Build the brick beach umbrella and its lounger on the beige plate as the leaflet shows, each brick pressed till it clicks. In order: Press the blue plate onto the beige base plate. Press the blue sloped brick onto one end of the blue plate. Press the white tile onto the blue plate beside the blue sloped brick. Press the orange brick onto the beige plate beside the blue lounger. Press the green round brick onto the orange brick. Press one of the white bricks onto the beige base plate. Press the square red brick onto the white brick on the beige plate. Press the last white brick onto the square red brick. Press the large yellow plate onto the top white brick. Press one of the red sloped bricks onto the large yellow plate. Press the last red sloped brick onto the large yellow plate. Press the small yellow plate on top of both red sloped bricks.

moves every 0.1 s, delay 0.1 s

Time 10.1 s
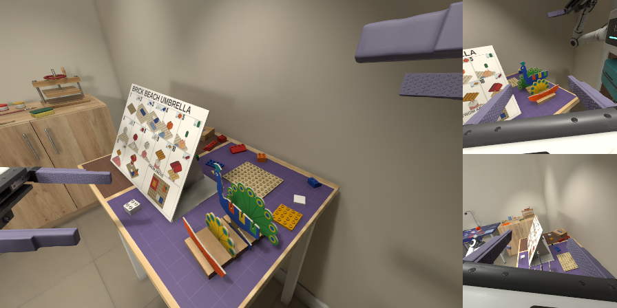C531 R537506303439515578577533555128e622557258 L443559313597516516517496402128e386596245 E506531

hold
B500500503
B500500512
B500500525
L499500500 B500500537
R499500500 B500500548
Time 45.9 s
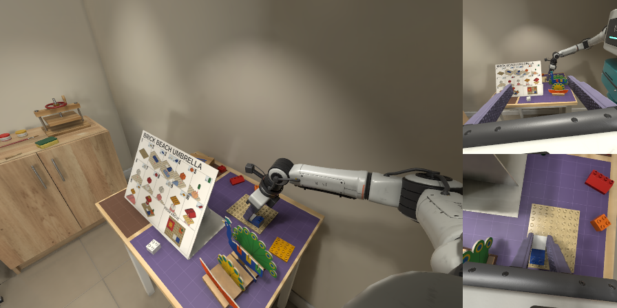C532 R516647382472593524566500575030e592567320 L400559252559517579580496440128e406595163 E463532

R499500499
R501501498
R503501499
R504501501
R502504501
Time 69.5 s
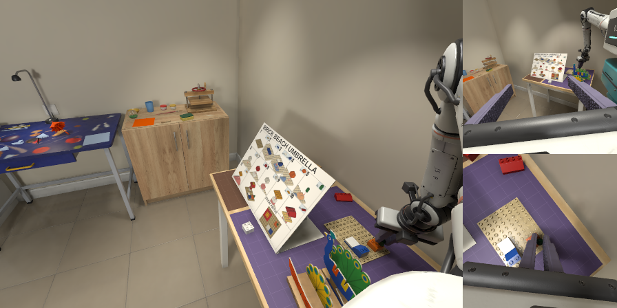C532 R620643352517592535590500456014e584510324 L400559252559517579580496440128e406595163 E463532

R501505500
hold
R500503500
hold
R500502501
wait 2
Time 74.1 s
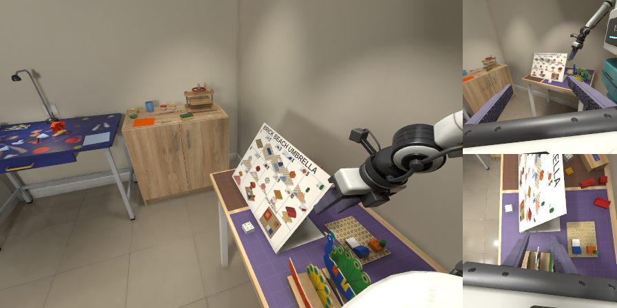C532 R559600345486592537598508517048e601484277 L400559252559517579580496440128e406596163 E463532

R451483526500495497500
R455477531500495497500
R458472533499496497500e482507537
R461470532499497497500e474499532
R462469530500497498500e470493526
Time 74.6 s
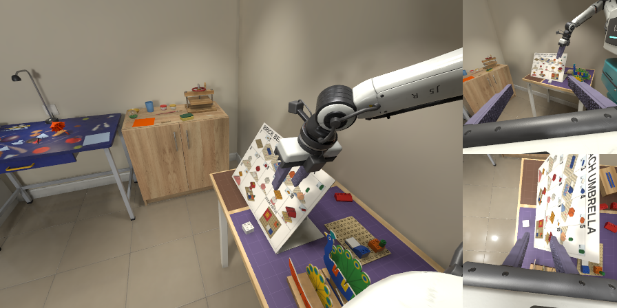C532 R534589360489593534597502525048e600494298 L400559252559517579580496440128e406595163 E463532

R464471525501497499500
R469476518
R477483511501499500500
R485490506
R492495502
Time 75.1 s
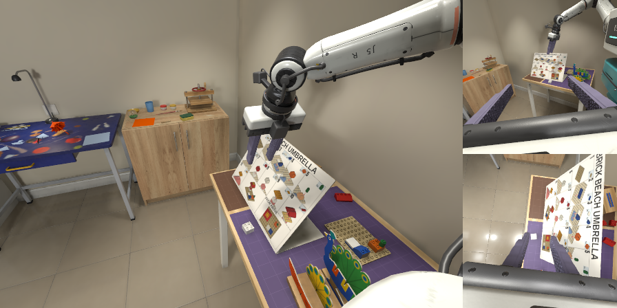C532 R518577371491594534596499528048e585490309 L400559252559517579580496440128e406596163 E463532

R497498501
hold
R500500500
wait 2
R502499501
R507497503500502500500
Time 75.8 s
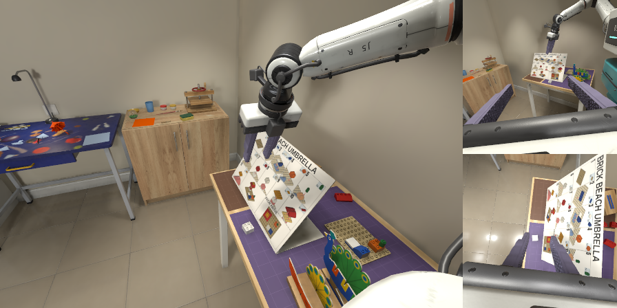C532 R517576371490593534596500529048e583489309 L400559252559516579580496440128e406596163 E463532

R512495505500503501500
R517494505501504501500
R521494506501505501500e518508493
R525493506501506501500e521511493
R528494506501507502500e523512492
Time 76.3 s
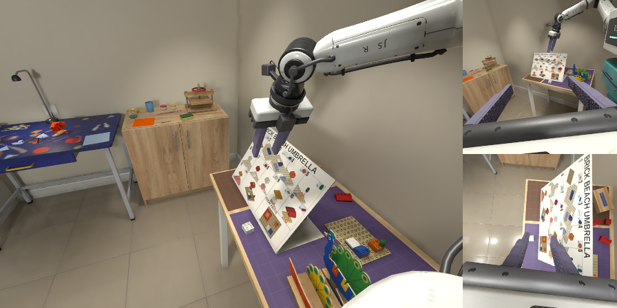C532 R524573373491593536597501523048e589491307 L400559252559516579580496440128e406596163 E463532

R530495505500507502500e523514491
R531497504499507502500e523518492
R530500503499508503500e524521492
R528503501499508503500e524524493
R525506499498506503500e522527495
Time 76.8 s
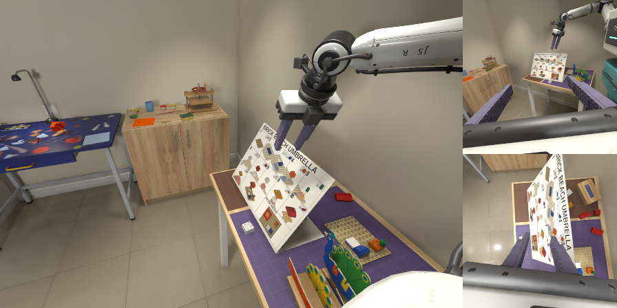C532 R540571376491592537599506509048e603500302 L400559252559516579580496440128e406595163 E463532

R520509497497505503500e519530497
R514512496496504503500e516533500
R508514495496503503500e512534503
R502514495496501503500e508535506
R495514495496499502500e503536511
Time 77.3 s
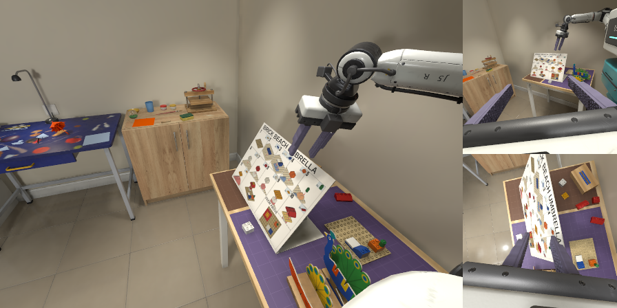C532 R550576374487594532599514500048e613518301 L400559252559516579580496440128e406596163 E463532

R488513496497498501500e498536515
R483510496497497501500e495533516
R479507496498495500500e490528518
R476504497499494499500e486523520
R474500498500494499500e484520520
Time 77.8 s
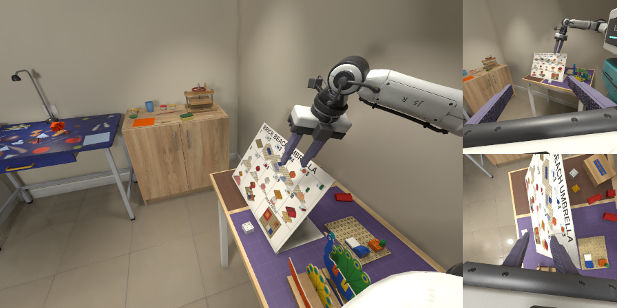C532 R543582372483595526598517504048e611535308 L400559252559517579580496440128e406595163 E463532

R474496498501494498500e481515520 Le500499500
R475494498502493497500e480510521
R475491499503493497500e480505519
R477489500503494496500e480501518
R480487500503494496500e480500516
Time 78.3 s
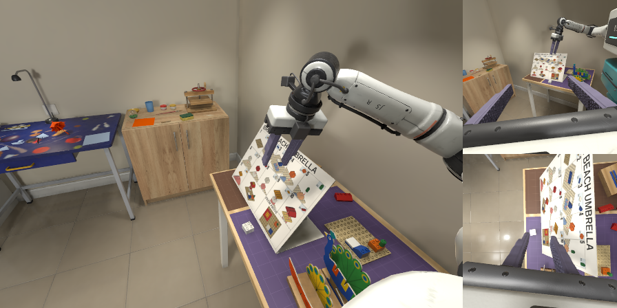C532 R529580371484595526598512517048e601543319 L400559252559517579580496440128e406595163 E463532

R482487500504495496500e482497514
R485488500504496496500e485496511
R487488500504496497500e487495509
R490490500503497498500e490495507
R493492500503498498500e492496505
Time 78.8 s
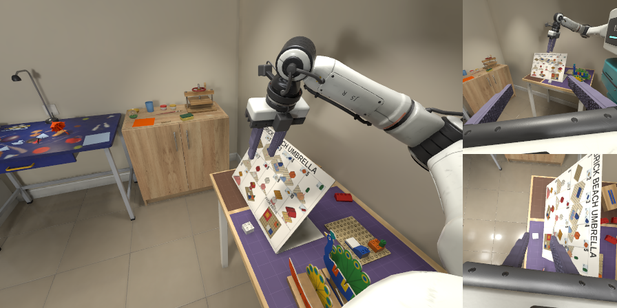C532 R519573371488594532596503527048e592541326 L400559252559517579580496440128e406596163 E463532

R495494500502499498500e494497505
hold
R499499500
R500500500
hold
hold
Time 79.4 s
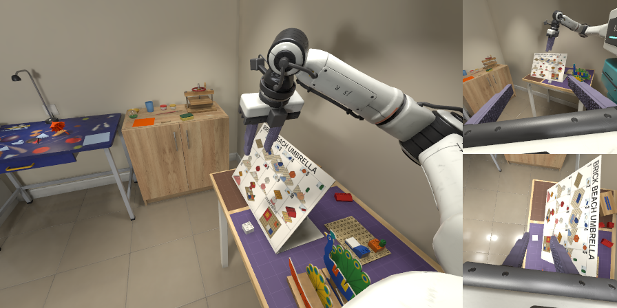C532 R517571371490593534596500528048e589540328 L400559252559517579580496440128e406595163 E463532

B500500501
B500500509
B500500523
R499500500 B500500538
R498500500 L499500499 B500500551
B500500560
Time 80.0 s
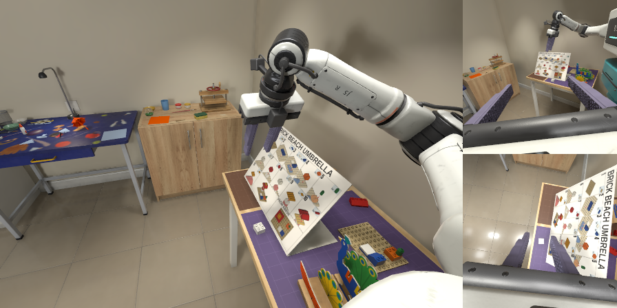C532 R517571371490593534596500528048e591540326 L400559252559517579580496440128e405595165 E463532

R499500500 L500500499 B500500567
L500500499 B500500571
B500500570
B500500566
B500500559
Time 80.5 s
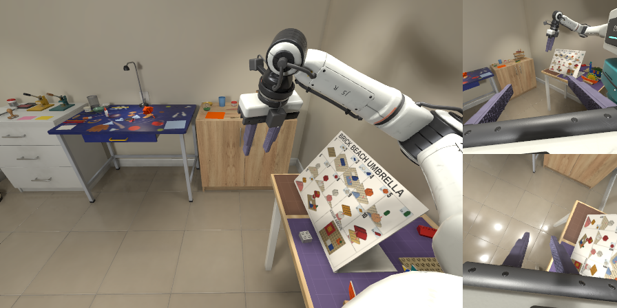C532 R516571371490594534596500528048e591540326 L400559252559516579580496440128e405595165 E463532

B500500549
B500500536
R501500500 L501500501 B500500522
R502500500 B501500507
R502500500 L501500502 B504500495
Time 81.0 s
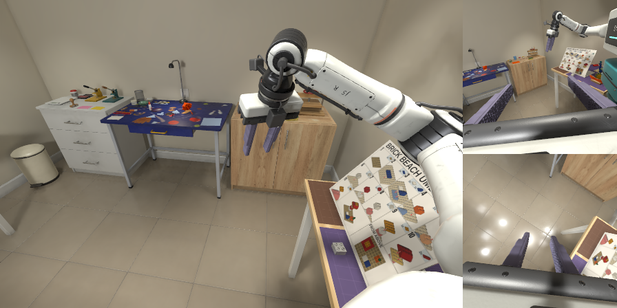C532 R517571371490593534596500528048e589540328 L400559252559516579580496440128e406596163 E463532

B508500485
B514500478
R500501500 B520499470
B526499463
R501501501 B530499456
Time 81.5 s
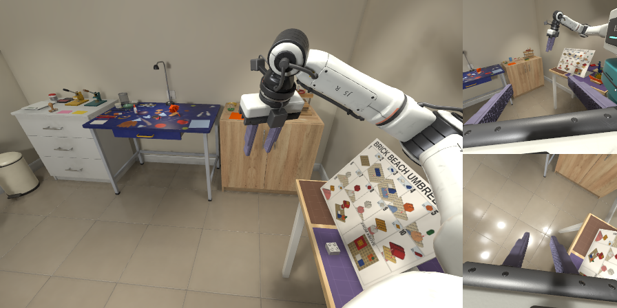C532 R517571371490593534596500528048e588540328 L400559252559516579580496440128e407596161 E463532

B534499449
L500500501 B538498442
B542497437
B546497432
R501500501 B548497428
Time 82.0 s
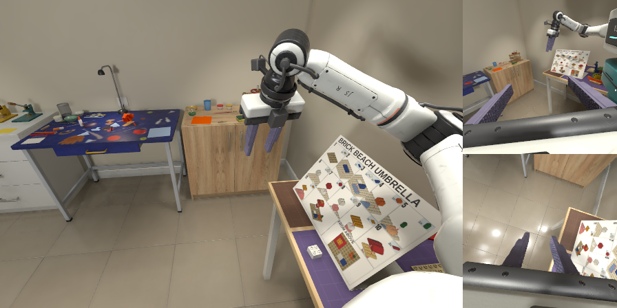C532 R517571371490593534596500528048e588540328 L400559253559516579580496440128e409595158 E463532

B550497424
R501500500 B552496421
B554496419
L500500501500500500500 B554496419
B554496419
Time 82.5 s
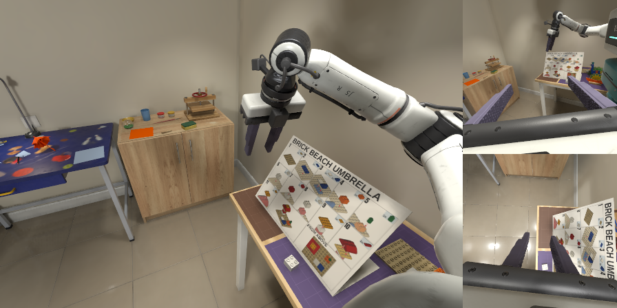C532 R518571371490593534596500528048e588540328 L400559253560517579580496440128e409595157 E463532

B554496419
B553496420
B551496423
B549496427
B546497431
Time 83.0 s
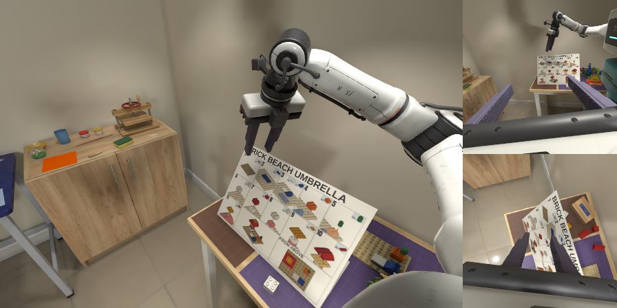C532 R518571371490593534596500528048e588540328 L400559253560516578580496440128e409595158 E463532

R500500500 B543498435
B540498440
B536498446
R500500500 B531498453
B526499460
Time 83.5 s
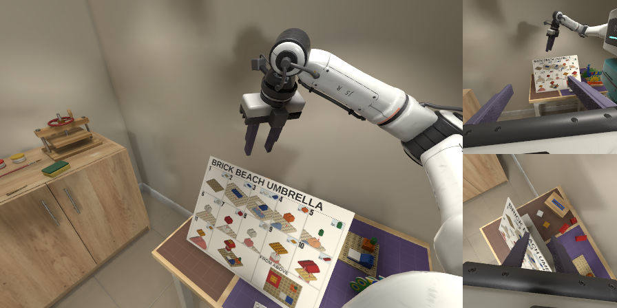C532 R518571371490593534596500528048e588540328 L400559253560517578580496440128e408595160 E463532

L500500498 B521500468
B516500476
R499500499 B511500484
R499500500 B506500491
B502500503
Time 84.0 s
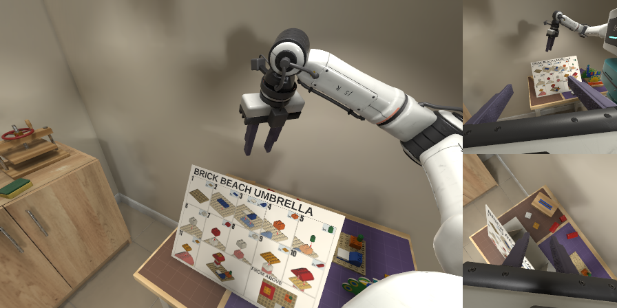C532 R517571371490593534596500528048e589540328 L400559252560517578580496440128e406595162 E463532

B500500518
L500500499 B499500528
R499500499 L499500499 B500500526
R499500500 B500500514
R501500501
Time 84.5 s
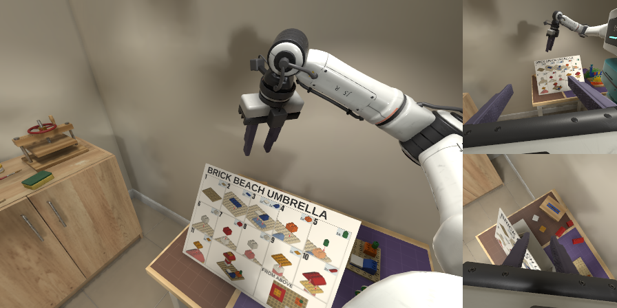C532 R517571371490593534596500528048e589540328 L400559252560516579580496440128e406595164 E463532

hold
hold
L500500500
hold
hold
R497509507499495500500
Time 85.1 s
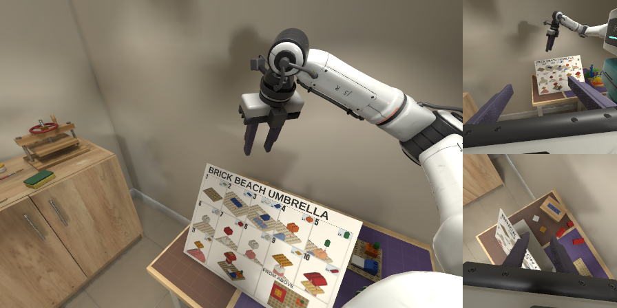C532 R517571371490593534596500528048e589540328 L400559252560516579580496440128e406595163 E463532

R494519514499489500500
R494529519498483499500
R494535522498478498500
R492539522498475499500
R491543521498474499500
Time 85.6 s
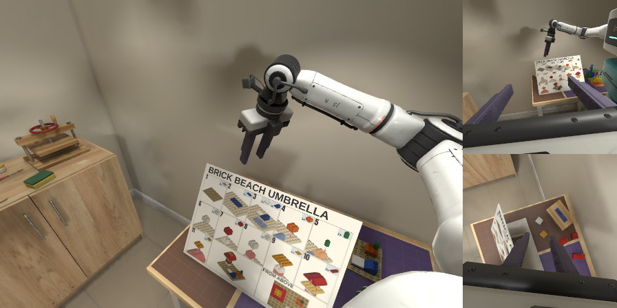C532 R514584380483595527584500555048e589543328 L400559252560516579580496440128e406595163 E463532

R491545518498474498500
R489547516499474498500
R488548515499474498500
R488547514499474498500
R488545514500473497500
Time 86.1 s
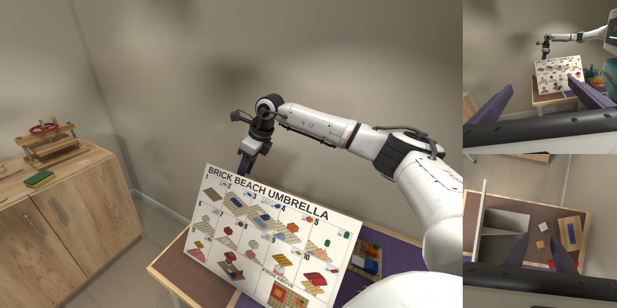C532 R508610389477596512547501588048e581551331 L400559252560516579580496440128e406595163 E463532

R489545514500473497500
R490545513500475497500
R492544511500478498500
R495540508501484498500
R497533505501491499500
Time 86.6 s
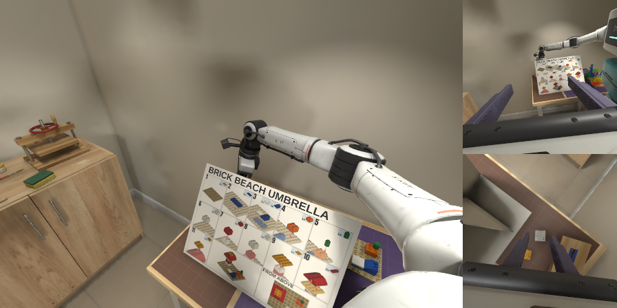C532 R503635396478598500504501600048e563559335 L400559252560517579580496440128e406595163 E463532

R499523502501496500500
R500513501
hold
R500501500
R500500500
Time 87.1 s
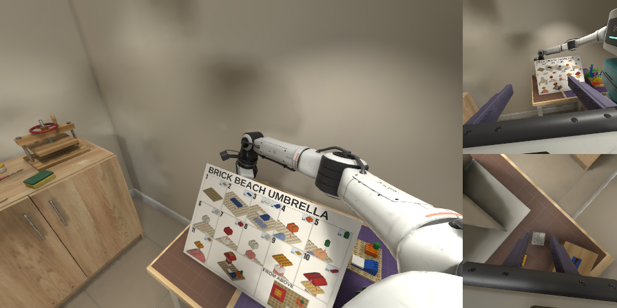C532 R503644397479598500498500600048e556563334 L400559252560516579580496440128e406595163 E463532

hold
R500501500
R500505499500498500500
R501511498500496500500
R501513498500496500500
R500512499
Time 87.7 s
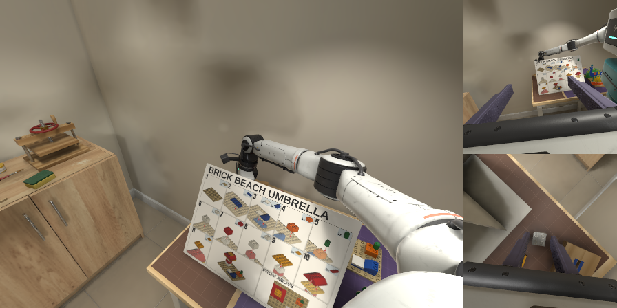C532 R503647396479598499494500600048e555564334 L400559252560516579580496440128e406595163 E463532

R499509500
R500506500
R500503500
R500501500
hold
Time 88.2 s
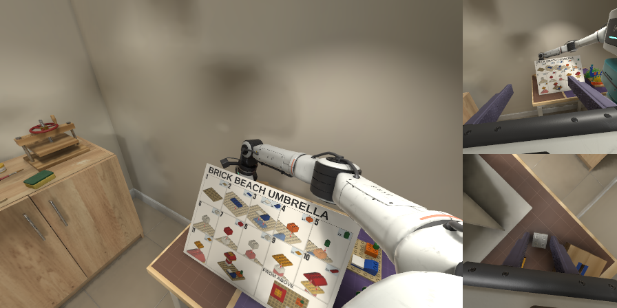C532 R503651396479598499493500600048e553566334 L400559252560516579580496440128e406595163 E463532

hold
R500500500500500500460
R500500500500500500460
R500500500500500500460
R500500500500500500460
R500500500500500500490
R500500500500500500490
R500496500500500500490
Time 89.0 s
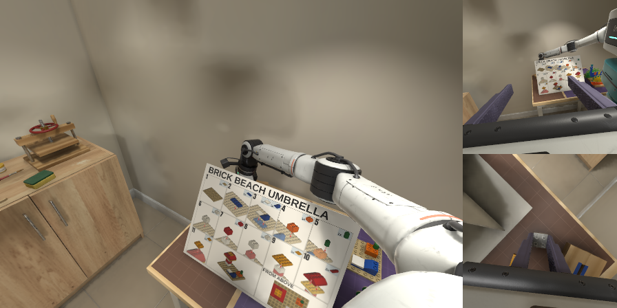C532 R503651396479598499493500600030e553566334 L400559252560516579580496440128e406595163 E463532

R501487500500502500500
R505479499500507500500
R511474496500513500500
R519474494499519500500
R527479491499524500500
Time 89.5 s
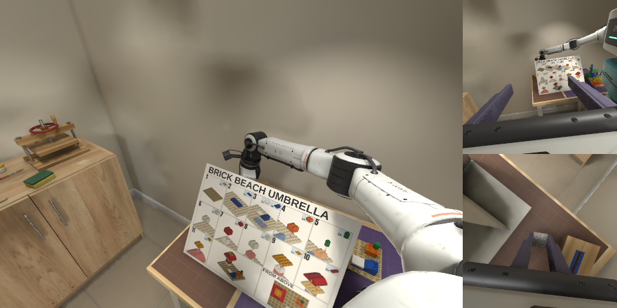C532 R506641395479598502508499600030e562563334 L400559252560516579580496440128e406595163 E463532

R532487489499527500500
R535493487499527500500
R536496486499527501500
R537498485499528501500
R538500484499528500500
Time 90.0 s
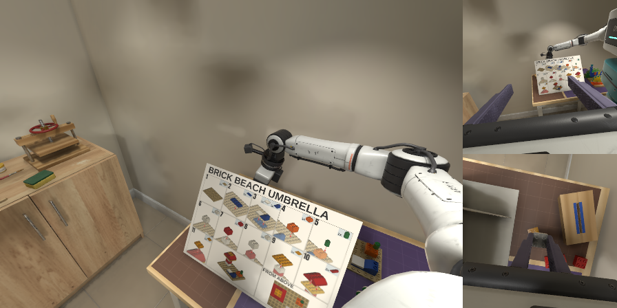C532 R525635388482598512555500583030e585557328 L400559252560516579580496440128e406595163 E463532

R538501484499527500500
R538502483499527500500
R538503482499527500500
R539503481500526500500
R539503480500526500500
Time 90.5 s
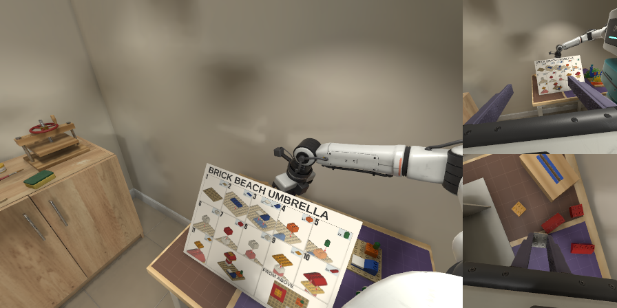C532 R546636379490598518589501545030e602549317 L400559252560516579580496440128e406595163 E463532

R539503480500527500500
R539503480499527500500
R539502480499527500500
R538502480499527499500
R538502479500527499500e511484483
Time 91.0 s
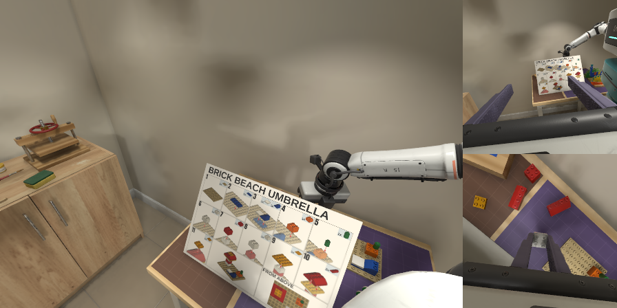C532 R568637368500598521600501495030e613537307 L400559252560516579580496440128e406595163 E463532

R538502480500527499500
R535503482500526500500
R531506483499523500500
R523509488499517499500
R512512494500510499500
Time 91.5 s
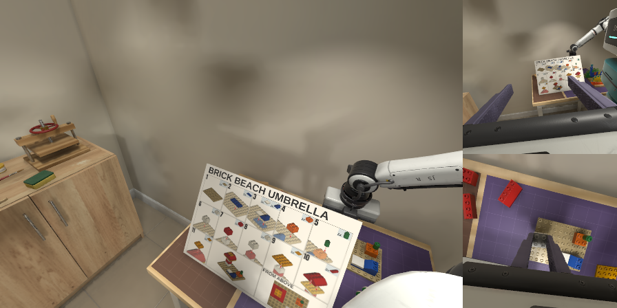C532 R586640358510598518587500451030e617529299 L400559252560516579580496440128e406595163 E463532

R504513497
R501509499500501500500
R501504500
hold
hold
